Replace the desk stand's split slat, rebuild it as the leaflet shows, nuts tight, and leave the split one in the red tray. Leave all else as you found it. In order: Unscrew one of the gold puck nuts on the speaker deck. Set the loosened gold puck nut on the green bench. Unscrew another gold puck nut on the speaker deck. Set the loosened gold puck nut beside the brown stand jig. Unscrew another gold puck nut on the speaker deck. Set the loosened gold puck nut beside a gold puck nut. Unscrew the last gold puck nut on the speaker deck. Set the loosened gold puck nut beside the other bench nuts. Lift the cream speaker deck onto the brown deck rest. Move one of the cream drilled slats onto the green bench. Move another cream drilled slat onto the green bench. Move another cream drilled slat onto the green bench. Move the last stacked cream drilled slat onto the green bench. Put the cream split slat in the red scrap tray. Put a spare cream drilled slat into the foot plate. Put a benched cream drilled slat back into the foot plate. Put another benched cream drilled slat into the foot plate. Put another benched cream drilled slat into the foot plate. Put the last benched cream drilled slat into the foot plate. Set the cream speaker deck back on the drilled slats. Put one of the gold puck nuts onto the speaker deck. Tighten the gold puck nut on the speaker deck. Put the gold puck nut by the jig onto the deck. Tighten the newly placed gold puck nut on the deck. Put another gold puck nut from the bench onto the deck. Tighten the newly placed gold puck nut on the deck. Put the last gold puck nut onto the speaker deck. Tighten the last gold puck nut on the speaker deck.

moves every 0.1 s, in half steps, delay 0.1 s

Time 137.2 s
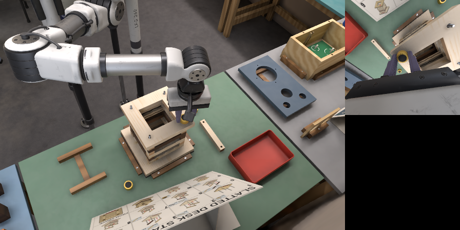C556 R520662354499600500404499473029e429605353

R501500498501378498500
R501500498501380498500
R501500498501380498500
R501500498501380498500
R501500498501378498500
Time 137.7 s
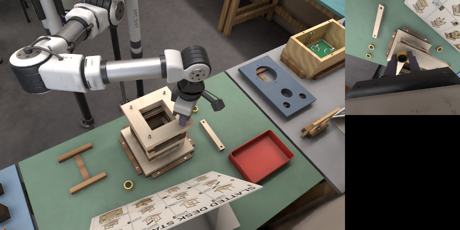C556 R520662354499600500474500403029e430611351

R501500498501378498500
R501500498501380498500
R501500498500380500500
R501500498500380500500e503502499
R501500498500378500500e499488502
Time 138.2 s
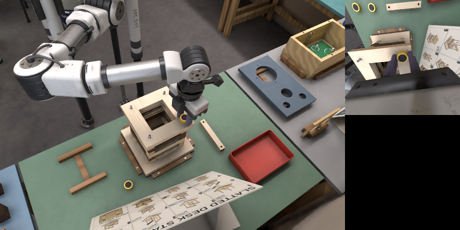C556 R520662354500600500570500429029e430617350

R501500498500380500500
R501500498500380500500
R501500498500380500500
R501500498500378500500e500498500
R501500498500378500500e499486502
